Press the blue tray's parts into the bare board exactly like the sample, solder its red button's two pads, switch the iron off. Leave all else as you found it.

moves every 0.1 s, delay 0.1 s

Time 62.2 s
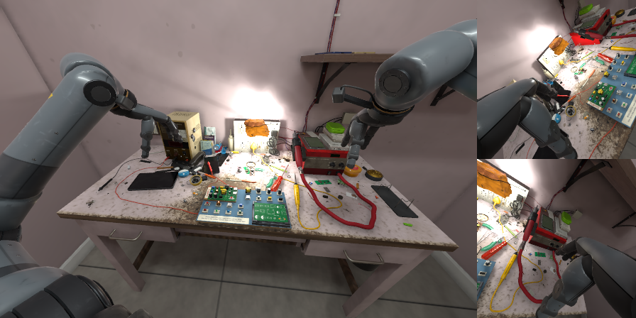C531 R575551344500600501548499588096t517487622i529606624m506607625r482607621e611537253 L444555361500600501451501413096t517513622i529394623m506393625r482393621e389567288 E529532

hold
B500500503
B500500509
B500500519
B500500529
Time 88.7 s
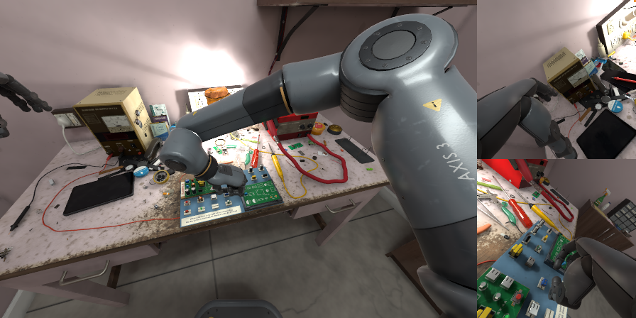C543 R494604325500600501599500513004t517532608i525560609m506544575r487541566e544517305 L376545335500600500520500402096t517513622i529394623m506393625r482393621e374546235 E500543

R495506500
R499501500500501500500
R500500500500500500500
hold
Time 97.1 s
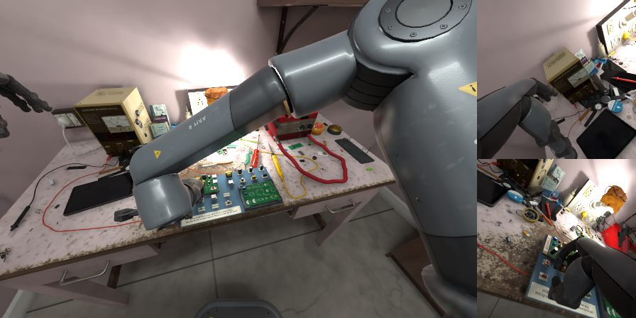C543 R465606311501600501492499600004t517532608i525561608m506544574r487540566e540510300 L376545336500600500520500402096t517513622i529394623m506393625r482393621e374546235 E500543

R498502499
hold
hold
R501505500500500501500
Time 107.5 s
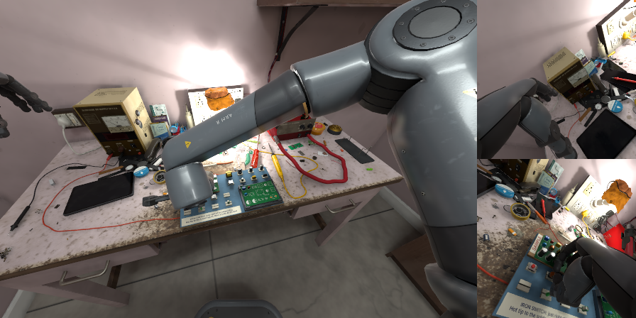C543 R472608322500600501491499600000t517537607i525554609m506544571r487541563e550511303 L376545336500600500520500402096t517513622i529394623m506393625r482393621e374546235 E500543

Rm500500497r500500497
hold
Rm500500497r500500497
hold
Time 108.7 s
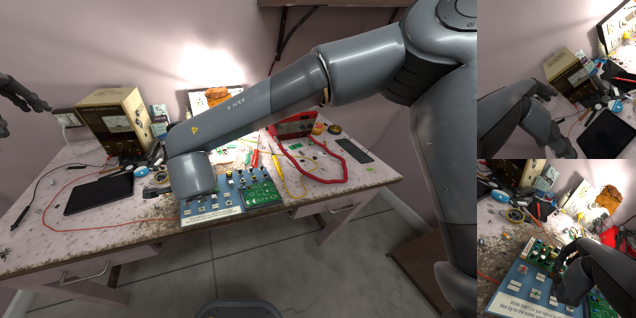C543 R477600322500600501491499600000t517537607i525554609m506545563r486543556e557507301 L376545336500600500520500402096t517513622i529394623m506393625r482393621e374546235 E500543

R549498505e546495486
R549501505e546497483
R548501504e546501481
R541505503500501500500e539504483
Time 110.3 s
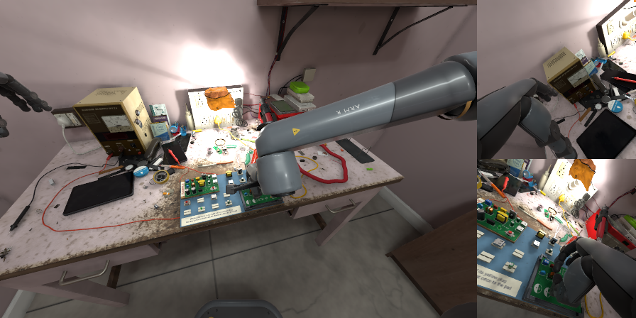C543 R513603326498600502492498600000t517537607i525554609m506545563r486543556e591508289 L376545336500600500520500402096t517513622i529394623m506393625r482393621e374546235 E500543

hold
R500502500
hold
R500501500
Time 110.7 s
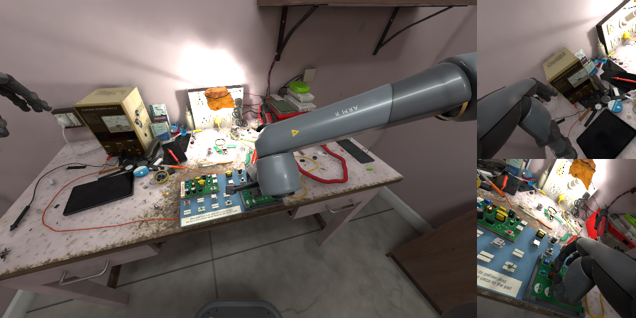C543 R513604326498600502493498600000t517537607i525554609m506545563r486543556e590508290 L376545336500600500520500402096t517513622i529394623m506393625r482393621e374546236 E500543

hold
hold
R500502500
R500503500
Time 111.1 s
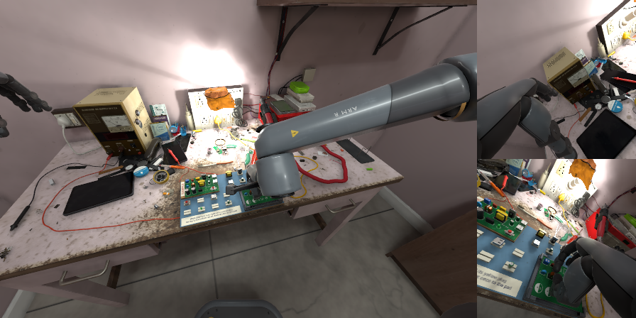C543 R513604326498600502493498600000t517537607i525554609m506545563r486543556e590508290 L376545336500600500520500402096t517513622i529394623m506393625r482393621e374546236 E500543

R500504500
R500504500
hold
hold
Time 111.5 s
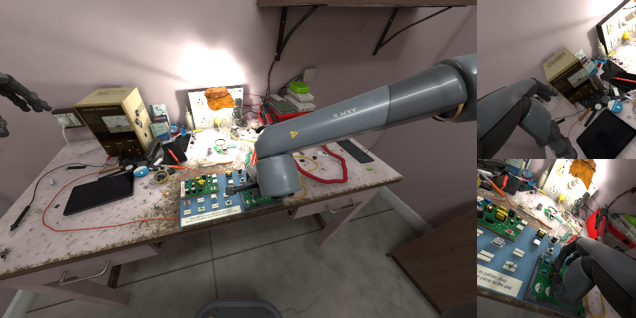C543 R513604326498600502493498600000t517536607i525554609m506545563r486543556e590508291 L376545336500600500520500402096t517513622i529394623m506393625r482393621e374546236 E500543

R500502500t501503499i500497499
R500500500500500500500t500500501i500499500
Rt500499500i500501500
Rt500498500i500502500
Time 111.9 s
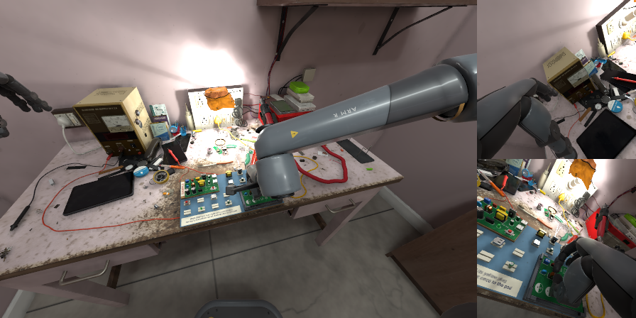C543 R513604326498600502493498600000t517536607i525554609m506545563r486543556e590508290 L376545336500600500520500402096t517513622i529394623m506393625r482393621e374546236 E500543

Rt500497500i500503500
Rt500496500i500505500m500500501r500499501
R500498500t500498500i500505500m500499505r500499505
R499497500500501500500m500500506
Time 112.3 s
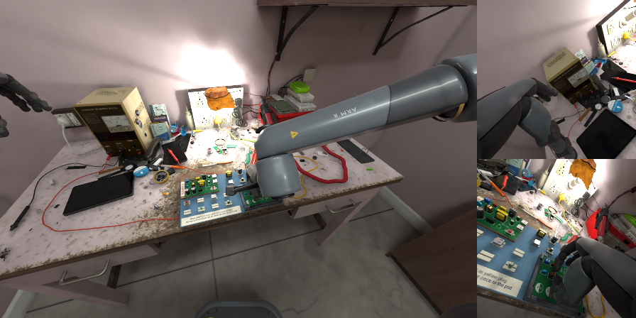C543 R513604326498600502493498600001t517533607i525557609m506545563r486543556e590508290 L376545336500600500520500402096t517513622i529394623m506393625r482393621e374546236 E500543

R493495499500505500500m500500506r500499505
R488494498500508500500m500500506r500499505
R490496498m500500505r500499505e490502508
Rm500500504r500499504e503510506
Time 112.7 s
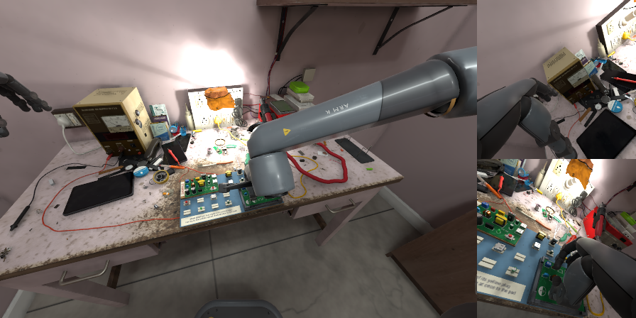C543 R510603325498600502499498600003t517532607i525560609m506544571r487541562e586507292 L376545336500600500520500402096t517513622i529394623m506393625r482393621e374546236 E500543

R500500500500501500500t501499500i500501500e508515506
R493500499500509500500e490511512
R480500497500520500500e464503520
R471500496500527500500
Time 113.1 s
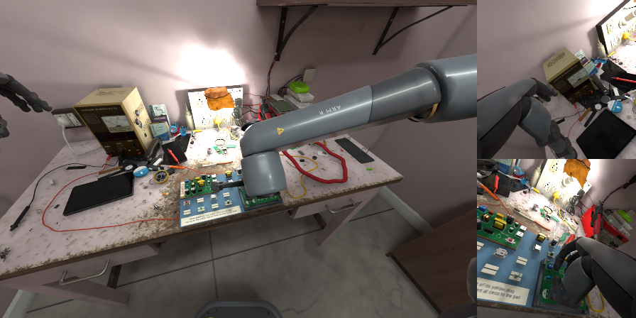C543 R507602325498600502506498600004t517532607i525561609m506544574r487540566e585512296 L376545336500600500520500402096t517513622i529394623m506393625r482393621e373546236 E500543

R470500495500529500500
R471500495500530500500
R472499495500530500500
R471500495499529500500
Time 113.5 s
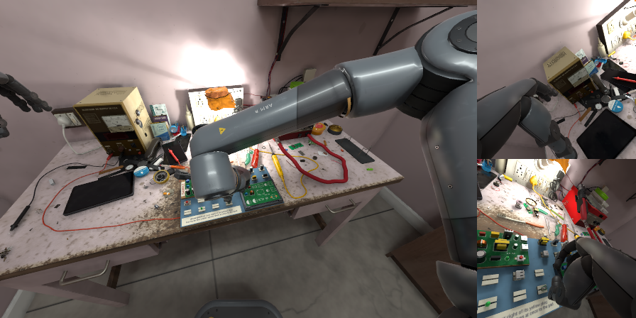C543 R495602323499600502548499588005t518532607i525561609m506544574r487540566e563514304 L376545336500600500520500402096t517513622i529394623m506393625r482393621e374546235 E500543

R470500495499529500500
R470500496500529500500
R471500496500529501500
R471500495500529501500
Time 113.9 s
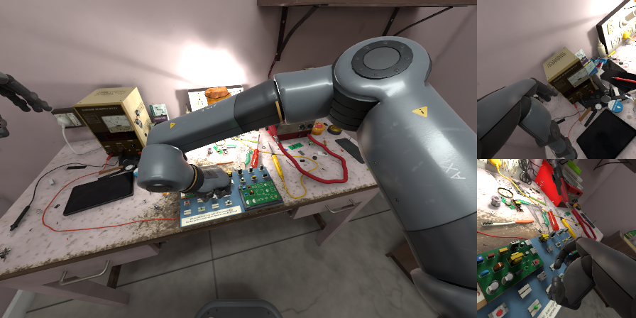C543 R480602320500600502585499553005t518532607i525561609m506544574r487540566e538522306 L376545336500600500520500402096t517513622i529394623m506393625r482393621e374546235 E500543

R471500496500529500500
R471505496500524500500
R471512496500518501500
R477513497500510501500
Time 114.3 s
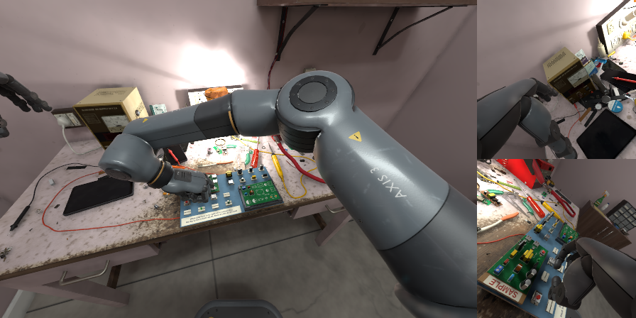C543 R469603318500600501598499519005t518532607i525561609m506544574r487540566e526529304 L376545336500600500520500402096t517513622i529394623m506393625r482393621e374546235 E500543

R485511498500503501500
R493507499
hold
hold
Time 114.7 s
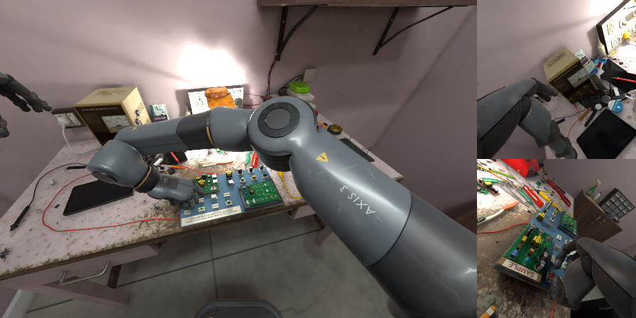C543 R462608317500600501600500509005t518532607i525561609m506544574r487540566e518535301 L376545336500600500520500402096t517513622i529394623m506393625r482393621e374546236 E500543

hold
hold
R500504500500501500500
R500507500
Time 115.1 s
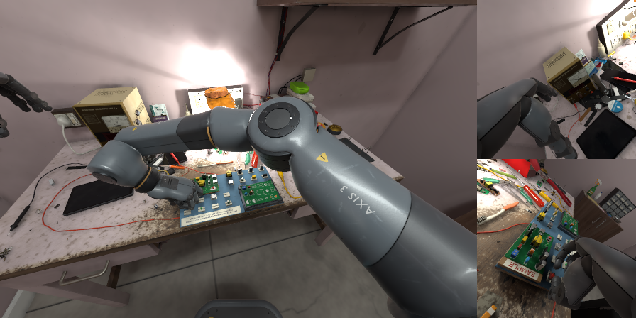C543 R462608317499600501600500510005t518532607i525561609m506544574r487540566e518535302 L376545336500600500520500402096t517513622i529394623m506393625r482393621e374546235 E500543

R500506500
R500504500
hold
hold
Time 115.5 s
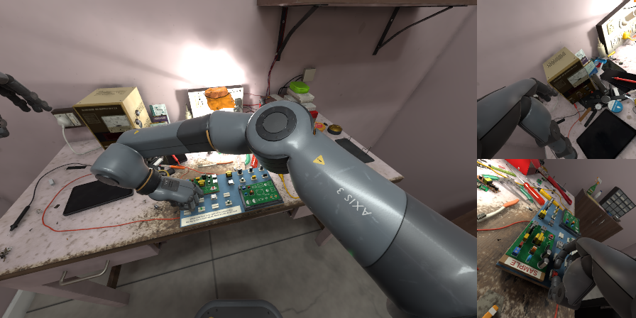C543 R461611317499600501600500509005t518532607i525561609m506544574r487540566e518537301 L376545336500600500520500402096t517513622i529394623m506393625r482393621e374546235 E500543

Rt500503500i500497500
Rt500505500i500495500
hold
Rt500503500i500495500
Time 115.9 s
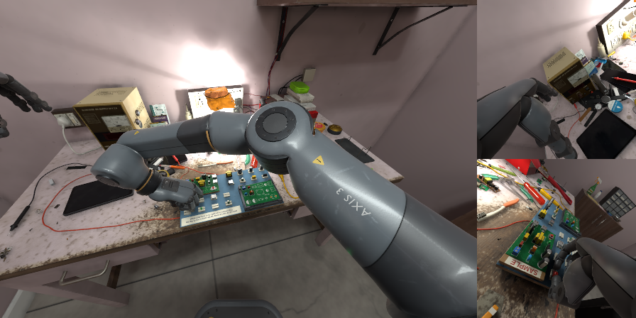C543 R461611317499600501600500509001t518534607i525559609m506544574r487540566e518537301 L376545336500600500520500402096t517513622i529394623m506393625r482393621e374546235 E500543

Rt500499500i500499499
Rt500502498i500497497m500500499r500500499
Rm500500497r500500497
Rt501504498i500496498
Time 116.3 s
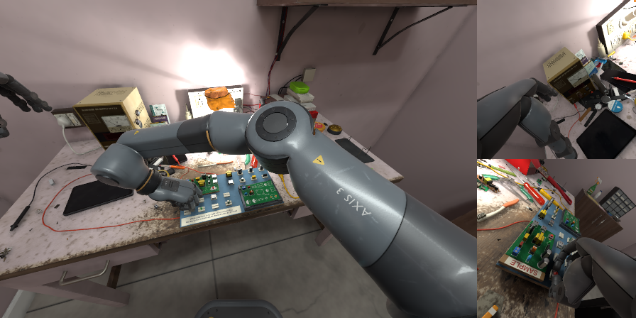C543 R461611317499600501600500509000t517534607i525557608m506544574r487540566e518537301 L376545336500600500520500402096t517513622i529394623m506393625r482393621e374546235 E500543

Rt501505499m500500497r500500497
Rt501505498i500495498m500500497r500500497
Rt501506498m500500497
Ri499494497m500500497r500500497
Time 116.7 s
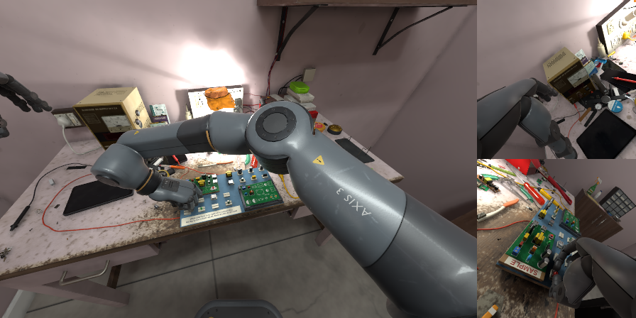C543 R461611317499600501600500509000t517535607i525557609m506544570r487541562e518537302 L376545336500600500520500402096t517513622i529394623m506393625r482393621e374546236 E500543

hold
Rm500500497r500501497
R500501500
R500500500
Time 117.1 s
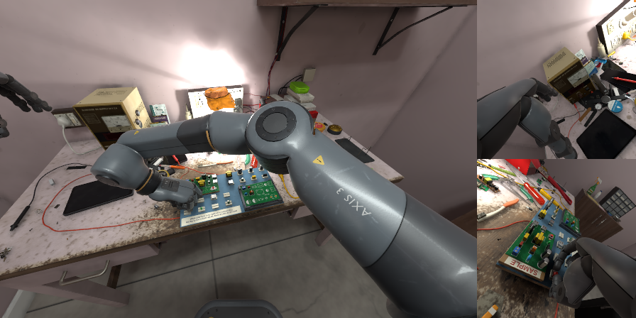C543 R461611317499600501600500509000t517535607i525557609m506544567r487541559e518537302 L376545336500600500520500402096t517513622i529394623m506393625r482393621e374546236 E500543

R500497500m500500497r500501498
R501494500
R508489500
R516484501e515480504
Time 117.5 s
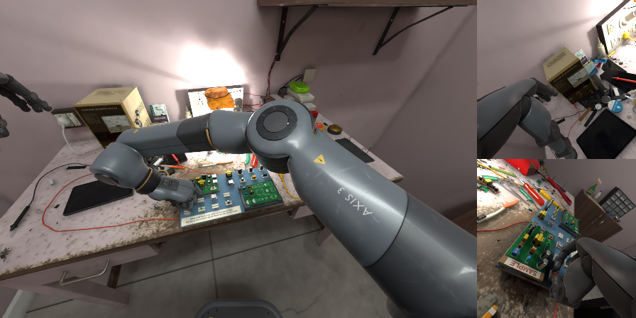C543 R462609317500600501600500509000t517535607i525557609m506544564r487542557e518536301 L376545336500600500520500402096t517513622i529394623m506393625r482393621e374546235 E500543

R528482502e522467503
R540483502e533466505
R547490502e539471505
R551497503e540474503
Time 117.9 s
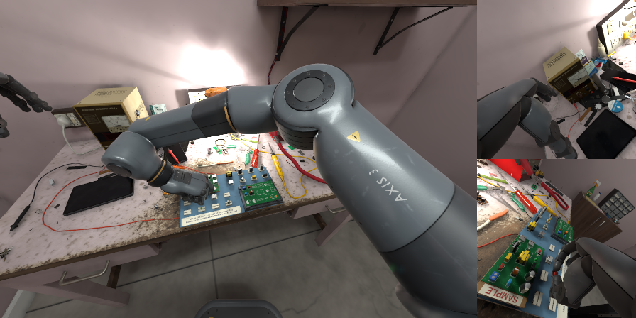C543 R476602318499600502600501509000t517535608i525557609m506544563r486542556e533521304 L376545336500600500520500402096t517513622i529394623m506393625r482393621e374546236 E500543

R552499504e542480502
R551499503e543486502
R552501503e544490500
R551501503e544491497
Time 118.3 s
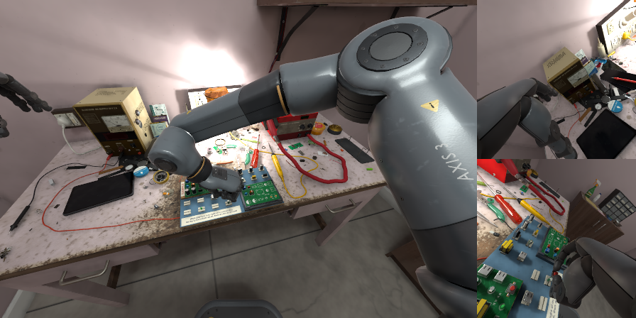C543 R496601320499600502600501509000t517535608i525557609m506544563r486542556e548515305 L376545336500600500520500402096t517513622i529394623m506393625r482393621e374546235 E500543

R551500503e543492494
R549501503e542493491
R543505503e535498492
R534509502e526501494
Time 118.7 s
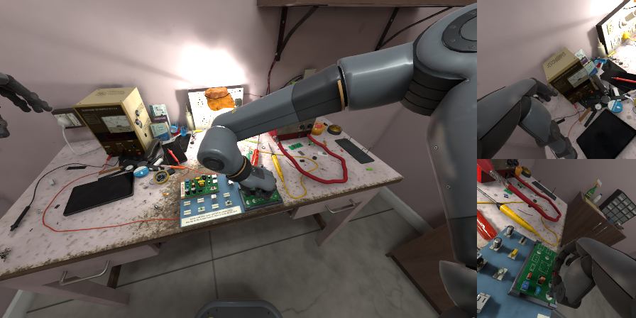C543 R518602321499600501600501509000t517535608i525557609m506544563r486542556e567511302 L376545336500600500520500402096t517513622i529394623m506393625r482393621e374546235 E500543

R522509501e515502497
R511507501e507502499
Re502501500
hold
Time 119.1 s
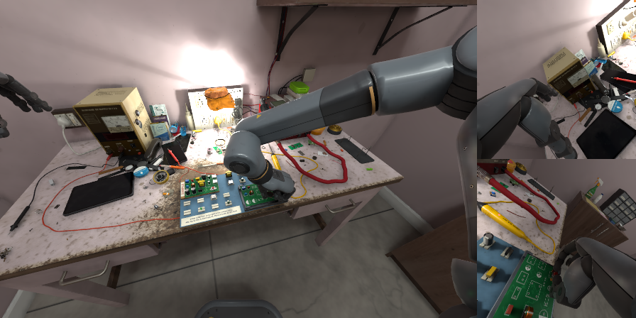C543 R529606322499600501600501509000t517535608i525557609m506544563r486542556e576512300 L376545336500600500520500402096t517513622i529394623m506393625r482393621e374546235 E500543

R500500500t502507497m500501500r500501500
hold
hold
R500500500500501502500
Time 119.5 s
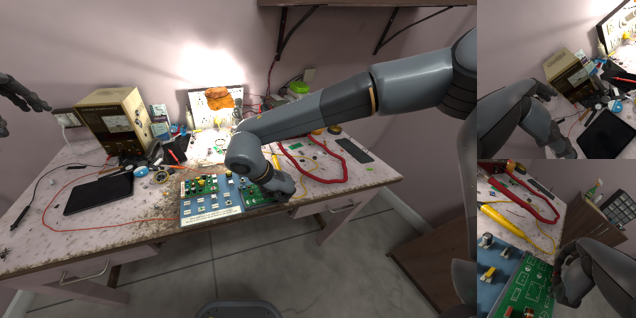C543 R529606322500600501600500509000t517535608i525557609m506545563r486543556e575512300 L376545336500600500520500402096t517513622i529394623m506393625r482393621e374546235 E500543

R500501500
hold
R500502500500500501500
R500502500
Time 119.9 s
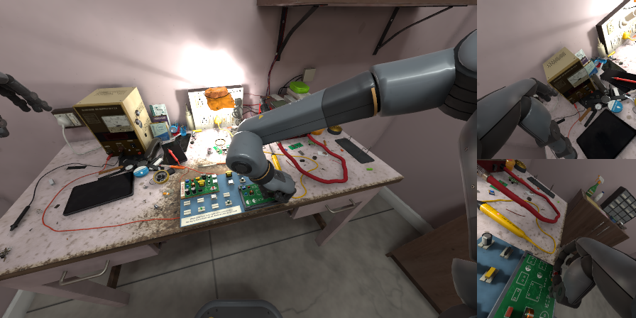C543 R529606322498600501600502508000t517535608i525557609m506545563r486543556e576512300 L376545336500600500520500402096t517513622i529394623m506393625r482393621e374546235 E500543

R500502500
hold
R501501500
R501501500
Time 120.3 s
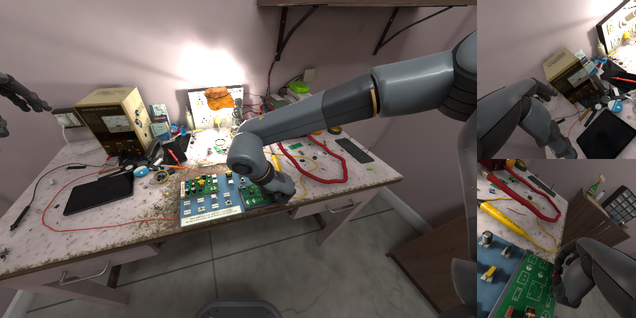C543 R529607322497600501600503508000t517535608i525557609m506545563r486543556e577513300 L376545336500600500520500402096t517513622i529394623m506393625r482393621e374546235 E500543

hold
hold
R500502499
R501503499
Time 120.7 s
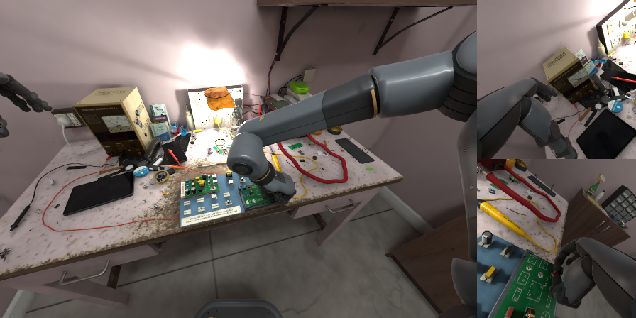C543 R529607322497600501600503508000t517535608i525557609m506545563r486543556e577513300 L376545336500600500520500402096t517513622i529394623m506393625r482393621e374546236 E500543

R501504500
R501504500
hold
hold
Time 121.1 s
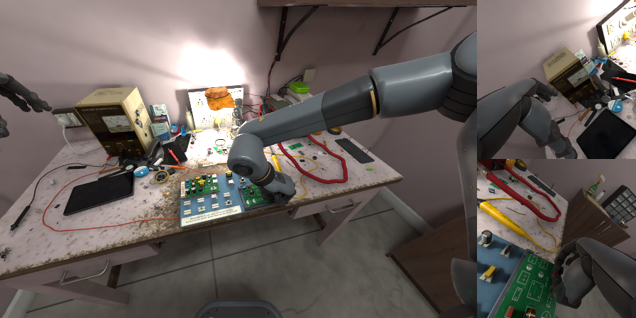C543 R529607322497600501600503508000t517534607i525557609m506545563r486543556e577513301 L376545336500600500520500402096t517513622i529394623m506393625r482393621e374546236 E500543

R500502500t501503499i500497499
R500500500500500500500t500500501i500500501
R500500500t500499500i500501500
Rt500498500i500502500
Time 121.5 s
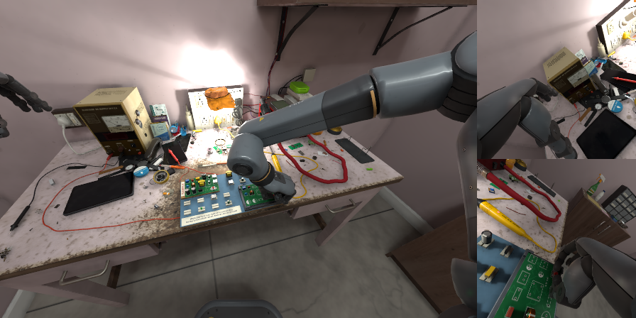C543 R529607322497600501600503508000t517534607i525557609m506545563r486543556e577513300 L376545336500600500520500402096t517513622i529394623m506393625r482393621e374546236 E500543

Rt500497500i500503500
Ri500504500m500499502r500499502
R500498500m500499506r500498506
R499496500m500499507
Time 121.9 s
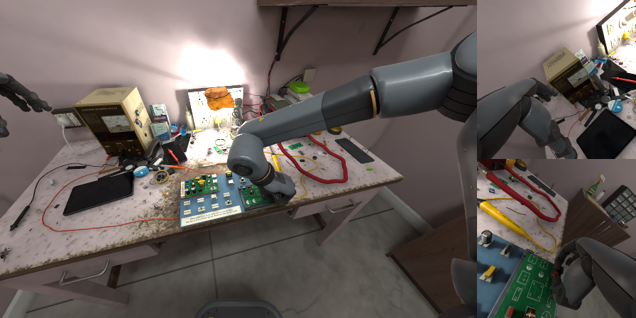C543 R529607322497600501600503508004t517532607i525560609m506545564r486543557e577513300 L376545336500600500520500402096t517513622i529394623m506393625r482393621e374546235 E500543

R492492500m500500506r500499505
R483489500t500499500i500501500m500500505r500499504
R469488501m500500504r500499504
R458490501500500499500
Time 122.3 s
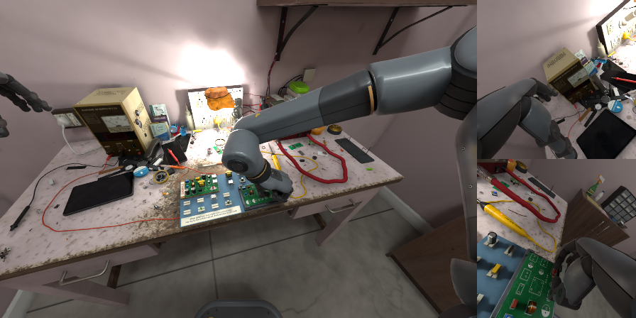C543 R524603322497600501600503508006t517531607i525562609m506544572r487541564e571512302 L376545336500600500520500402096t517513622i529394623m506393625r482393621e374546236 E500543

R452495501m500500502e456502509
R450498501500499499500
R449500501500499499500
R451502501
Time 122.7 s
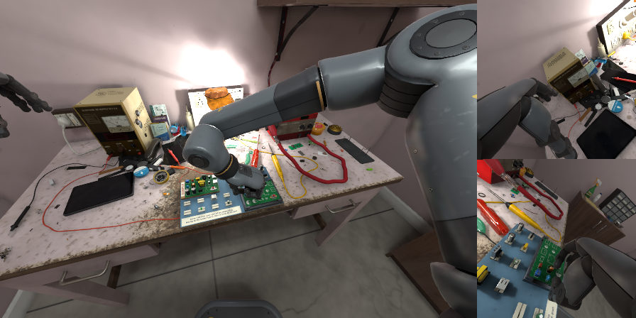C543 R505602322499600501600501508006t517531607i525562609m506544575r487540566e556514304 L376545336500600500520500402096t517513622i529394623m506393625r482393621e374546235 E500543

R456507501
R463512501500499500500
R475512500
R486510500
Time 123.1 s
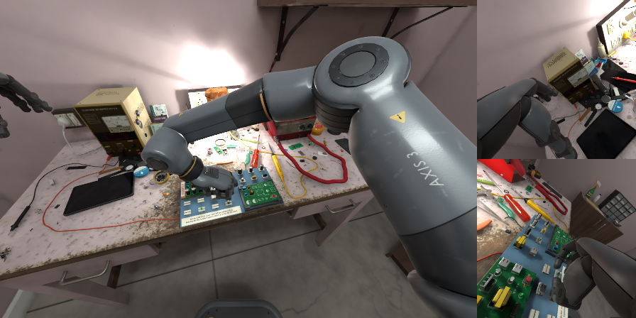C543 R484605322500600500600500509006t517530607i525562609m506544575r487540566e535522305 L376545336500600500520500402096t517513622i529394623m506393625r482393621e374546235 E500543

R495506501
hold
R500500500
hold
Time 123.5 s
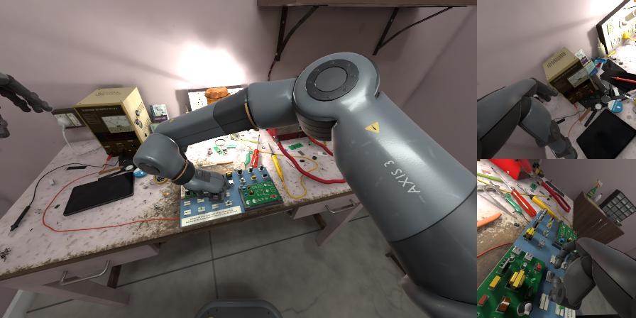C543 R482607323500600501600500509006t517530607i525562609m506544575r487540566e534523305 L376545336500600500520500402096t517513622i529394623m506393625r482393621e374546235 E500543

hold
R501504500
R501507500
R501507500
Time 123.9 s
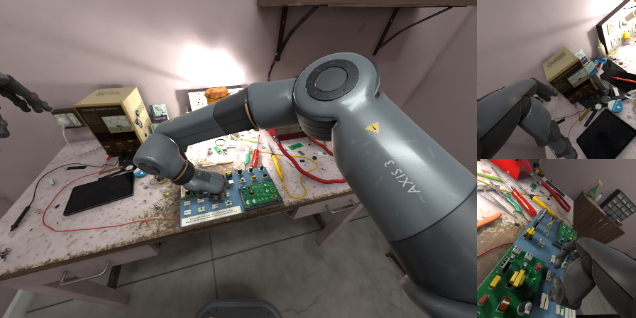C543 R482609323500600501600500509006t517530607i525562609m506544575r487540566e534524305 L376545336500600500520500402096t517513622i529394623m506393625r482393621e374546235 E500543

R501504500
hold
R500500500
Rt501503500i500497500
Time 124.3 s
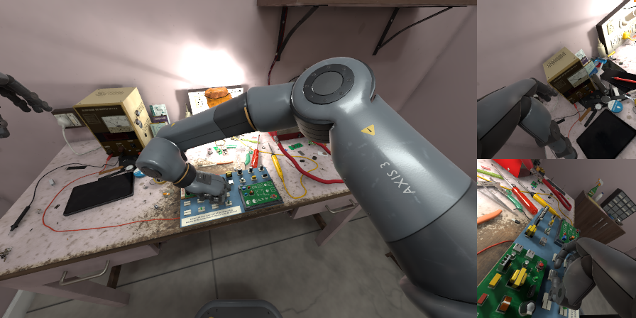C543 R482610323500600501600500509006t517530607i525562609m506544575r487540566e534525306 L376545336500600500520500402096t517513622i529394623m506393625r482393621e374546235 E500543

Rt501505500i500495500
hold
Rt500503500i500495500
Rt500499499i500499499
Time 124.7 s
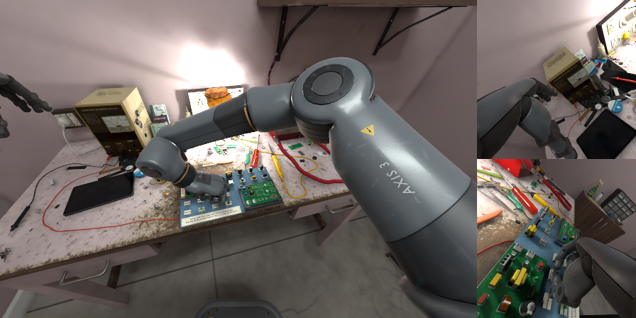C543 R482610323500600501600500509001t517534608i525559609m506544575r487540566e533525306 L376545336500600500520500402096t517513622i529394623m506393625r482393621e374546235 E500543

Rt500501498i500497498m500500499r500500499
Rt501502498m500500497r500500497
Rt501504498i500496498
Rt501505498m500500497r500500497
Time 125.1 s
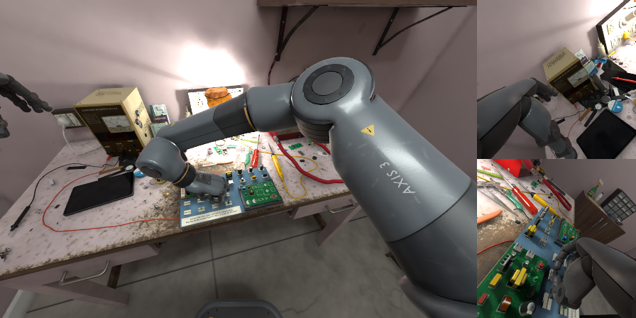C543 R482610323500600501600500509001t517533607i525558609m506544574r487540565e533525306 L376545336500600500520500402096t517513622i529394623m506393625r482393621e374546235 E500543

Rt501506498i500495498m500500497r500500497
Rm500500497
Ri500494497m500500497r500500497
Rm500500497r500500497
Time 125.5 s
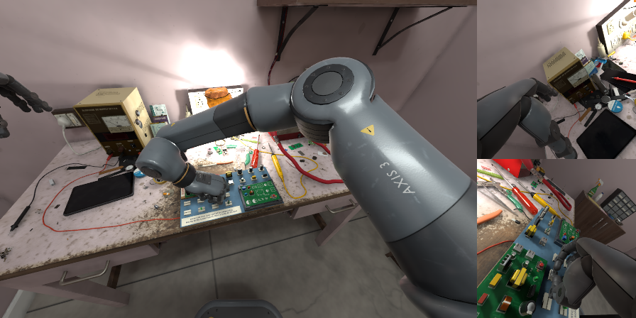C543 R482610323500600501600500509001t517533607i525558609m506544569r487540561e533525306 L376545336500600500520500402096t517513622i529394623m506393625r482393621e374546235 E500543

hold
Rm500500497r500501498
hold
R500497500
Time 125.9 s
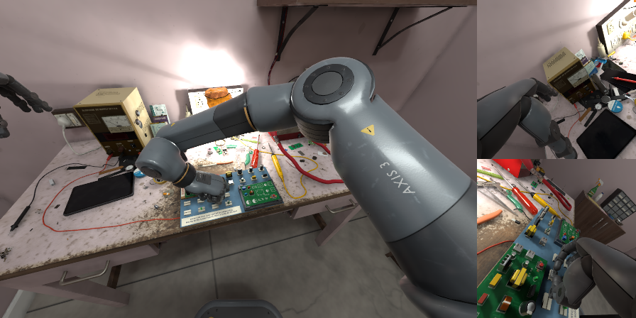C543 R482610323500600501600500509001t517533607i525558609m506544566r487541558e533525306 L376545336500600500520500402096t517513622i529394623m506393625r482393621e374546235 E500543

R501493500m500501498r500501499
R507489500
R514487501
R524484502
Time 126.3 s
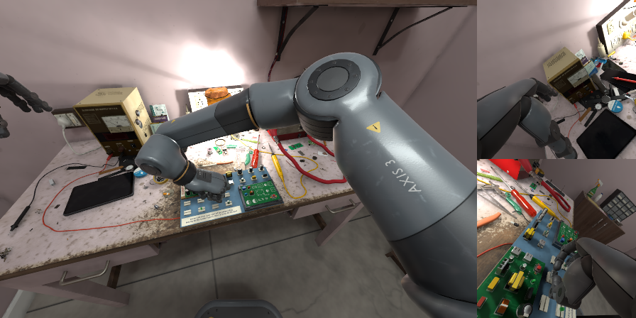C543 R483607323500600501600500509002t517533607i525557609m506545564r487542557e535523305 L376545336500600500520500402096t517513622i529394623m506393625r482393621e374546235 E500543

R533483504500501500500
R540488505e535483498
R543495505e536486497
R544499505e537491496
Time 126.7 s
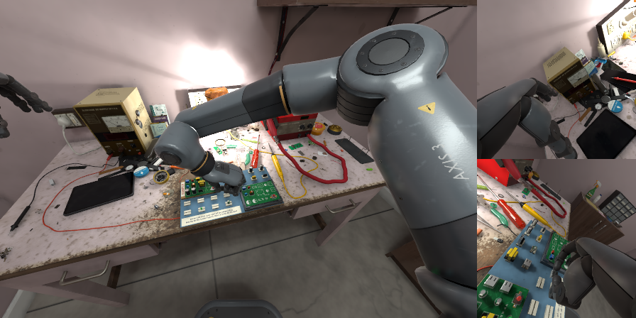C543 R499601325499600501600501509002t517533607i525557609m506545564r487542557e552515305 L376545336500600500520500402096t517513622i529394623m506393625r482393621e374546235 E500543

R544500505e537494495
R544500505499501499500e536495494
R543501505e534496493
R537506505e528498493
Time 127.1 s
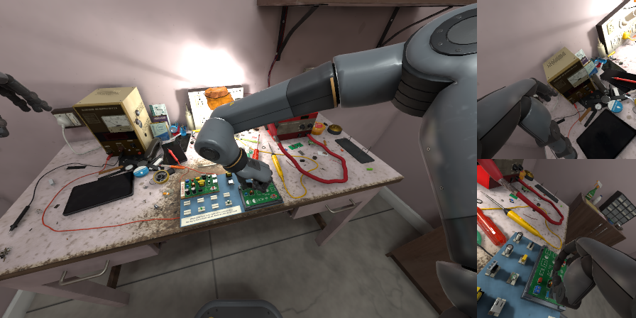C543 R516600327499600501600500508002t517533607i525557609m506545564r487542557e565512303 L376545336500600500520500402096t517513622i529394623m506393625r482393621e374546235 E500543

R529510504
R518509502
R509506501
R504502500500500500500
